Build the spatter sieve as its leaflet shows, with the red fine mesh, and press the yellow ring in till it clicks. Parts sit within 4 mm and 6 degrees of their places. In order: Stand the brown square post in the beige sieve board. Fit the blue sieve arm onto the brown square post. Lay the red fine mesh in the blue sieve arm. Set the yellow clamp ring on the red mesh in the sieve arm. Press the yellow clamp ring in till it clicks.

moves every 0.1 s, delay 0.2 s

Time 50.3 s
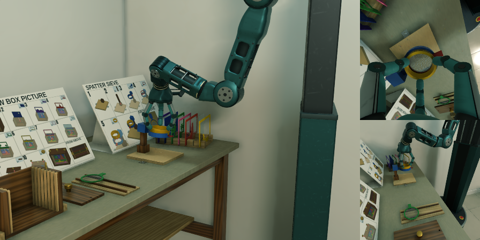C513 R481608689497600503499503400060t500465650i534520651m466520651e542569646

Rt500525490i463479481m536479482
hold
R500501500
R500496500
R500491500
R501488500
R501491500
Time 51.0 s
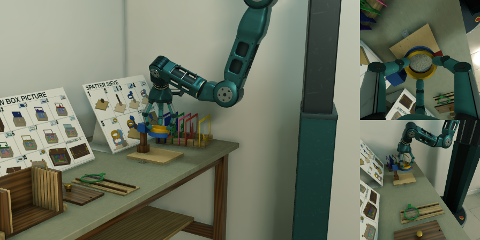C513 R481607689497600503499503400060t500465650i534520652m466520651e542569647

hold
R500499500
hold
hold
R499501499500500499500
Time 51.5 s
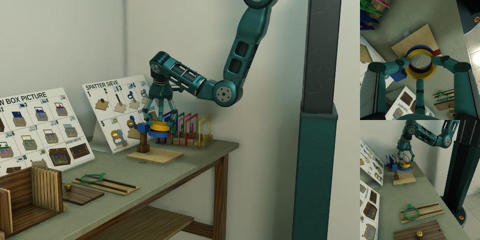C513 R482603689497600503499503400060t500465650i534520652m466520651e541569647

R499503499500500498500
R499505499501500497500
R499506500
R499507500
R500508500
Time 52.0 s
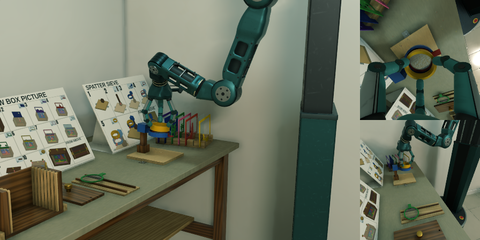C513 R481605689500600503499503400060t500465650i534520652m466520651e540568647

R500508500
R500509500
R500510500
R500514500
R500517500
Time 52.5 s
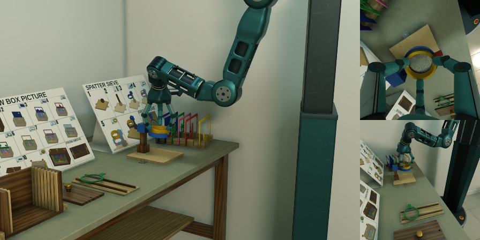C513 R481608689500600504499504400060t500465650i534520652m466520651e540568647

R500519500
R500519501
hold
R500519500
hold
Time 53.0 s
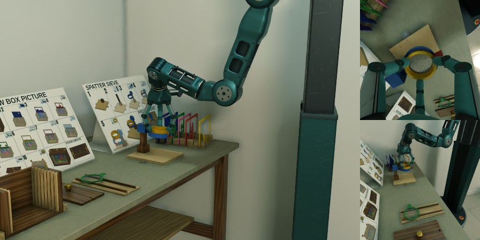C513 R481608689500600505499505400060t500465650i535520651m466520651e540568647

R500518500
R500513500
R500508500
R500503500
R500498500
R500498500
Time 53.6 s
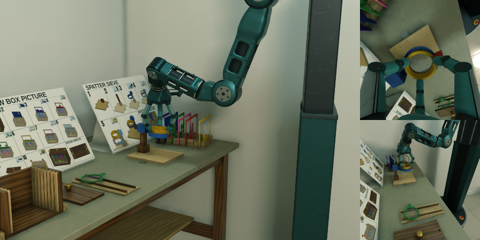C513 R481608689501600504499504400060t500465650i535520651m466520651e540568647

hold
hold
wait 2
Rt500521492i467481484m530483486
Rt500503499i486492496m511494497
Rt500481502i509505501m488507502
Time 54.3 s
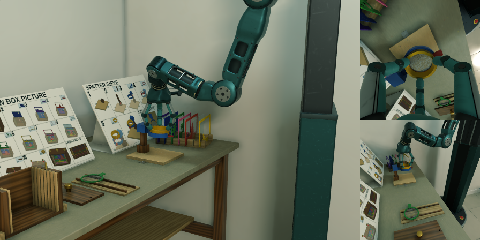C513 R481608689500600503499503400058t500465650i535520652m468518651e540568647

Rt500473502i518511501m479512502
Rt500471501i522513500m475514501
Rt500487500i513507500m485509500
Rt500498500m495503499
Rm501500500
Ri499500500
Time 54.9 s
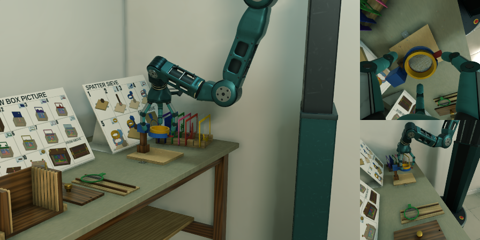C513 R481608689500600503499503400109t500437652i554531653m445531652e540568647

R500501500
hold
R500500500
R501500500
R502502499
R503504499
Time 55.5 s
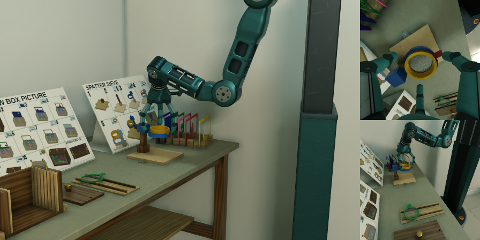C513 R481608689500600503499503400106t500439652i554531653m447531652e540568647

R503504498
R503504498500501500500
R503504498
R503504499
R503504499
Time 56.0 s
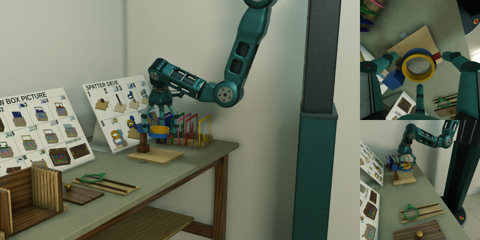C513 R483610688500600503498503400106t500439652i554531653m447531652e542569646

R502506499
R501509499
R500510499
R500508500
R499505501
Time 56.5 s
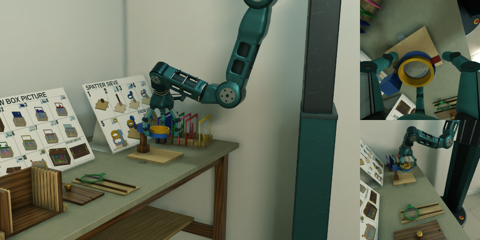C513 R484614688500600503498503400106t500439652i554531653m447531652e544570645

R498502502
R497500502
R497500502
R498500501
R500500500
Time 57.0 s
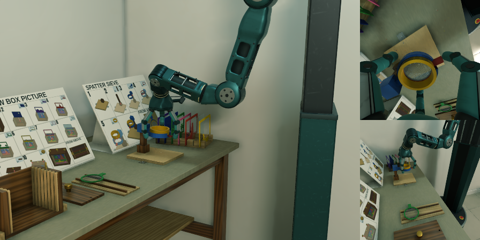C513 R482615688500600503498503400106t500439652i554531653m447531652e543569646

R501500499
R502499498
R503494498
R503488499
R502482499
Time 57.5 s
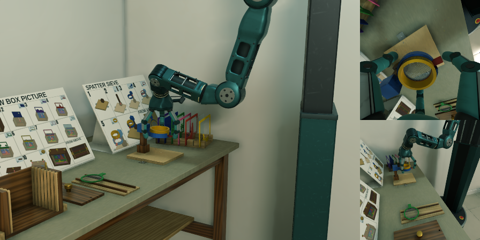C513 R483614688500600503498503400106t500439652i554531653m447531652e543569645

R501478499
R500472500
R499464500
R499459500
R500459500
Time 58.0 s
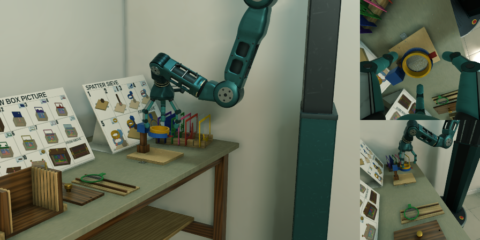C513 R484600688500600504498504400106t500439652i554531653m447531652e540569646

R500464500
R500473500
R500484500
hold
R500499500
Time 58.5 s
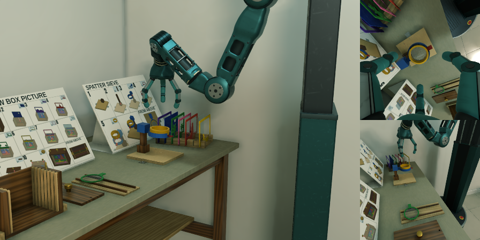C513 R484584688500600504498504400106t500439652i553531653m447531652e533566649

R500500500
hold
hold
hold
hold
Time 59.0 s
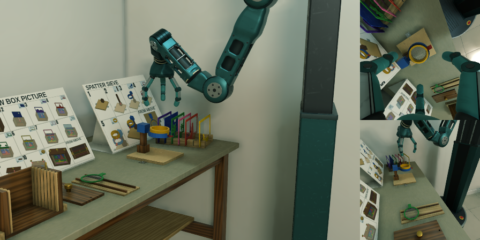C513 R484584688500600503498503400106t500439652i553531653m447531652e533566649

hold
hold
hold
hold
hold
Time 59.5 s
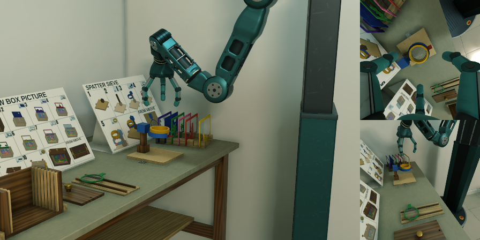C513 R484584688500600503498503400106t500439652i553531653m447531652e533566649

done
